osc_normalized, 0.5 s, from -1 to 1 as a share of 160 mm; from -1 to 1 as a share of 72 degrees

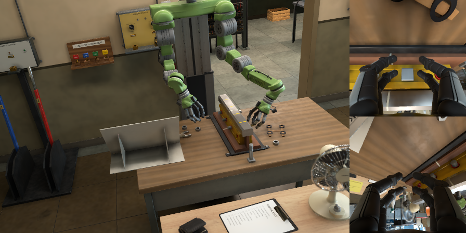R 522 -114 177, 26 37 -89, -70 70 8, 20, tips 18 -18 146, 18 18 147, -18 18 146, -18 -18 146. L 512 214 69, 2 -58 -82, 100 0 3, 46, tips 18 31 147, 18 -31 147, -18 -30 147, -18 31 147. Base. Camera 2115 -412 1099, -87 9 -48, 16 98 -12

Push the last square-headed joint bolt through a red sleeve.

[-0.008, -0.006, 0.003, 0.002, -0.002, 0.000, 0.68, 0.000, 0.000, 0.000, 0.000, 0.000, 0.000, 0.000, 0.000, 0.000, 0.000, 0.000, 0.000, -0.007, -0.006, 0.006, 0.002, -0.001, 0.000, 0.27, 0.000, 0.000, 0.000, 0.000, 0.000, 0.000, 0.000, 0.000, 0.000, 0.000, 0.000, 0.000, 0.330, 0.296, 0.002]
